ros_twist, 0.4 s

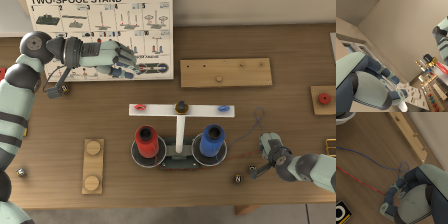R 487 -250 781, 0 0 -100, 100 7 0, 0, tips 15 34 90, 16 43 91, 6 36 58, -8 34 51. L 556 111 1188, -13 -71 -69, -1 70 -72, 6, tips 13 -26 104, 13 -52 105, 5 -37 63, -8 -34 56. Base. Camera 191 34 1935, 35 0 -94, -1 -100 -1

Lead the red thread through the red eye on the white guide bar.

right_twist: {linear: {x: 0.001, y: 0.000, z: 0.038}, angular: {x: 0.00, y: 0.00, z: 0.00}}
right_gripper: {position: 0.000}
right_thumb: {thumb_x: 0.000, thumb_y: -0.003, thumb_z: 0.003}
right_index: {index_x: 0.000, index_y: 0.000, index_z: 0.000}
right_middle: {middle_x: -0.002, middle_y: 0.000, middle_z: 0.002}
right_ring: {ring_x: 0.000, ring_y: 0.000, ring_z: 0.003}
left_twist: {linear: {x: 0.000, y: 0.000, z: 0.000}, angular: {x: 0.00, y: 0.00, z: 0.00}}
left_gripper: {position: 0.006}
left_thumb: {thumb_x: 0.000, thumb_y: 0.000, thumb_z: 0.000}
left_index: {index_x: 0.000, index_y: 0.000, index_z: 0.000}
left_middle: {middle_x: 0.000, middle_y: 0.000, middle_z: 0.000}
left_ring: {ring_x: 0.000, ring_y: 0.000, ring_z: 0.000}
cmd_vel: {linear: {x: 0.000, y: 0.000}, angular: {z: 0.000}}
